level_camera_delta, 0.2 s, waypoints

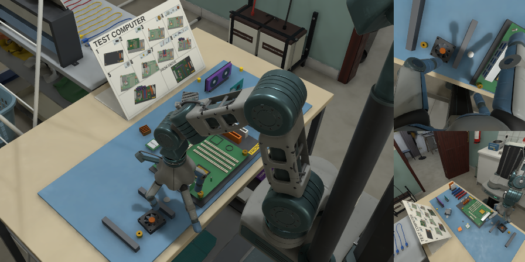R -49 974 694, 1 100 0, 89 -1 46, 107, tips 0 -62 158, 124 0 138, 0 64 157, -125 0 138. Base. Camera 1070, 0 72 70, 100 -1 0

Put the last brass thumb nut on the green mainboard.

R470510480499450500478t500512500i501500500m500488500r500500499 B500500500
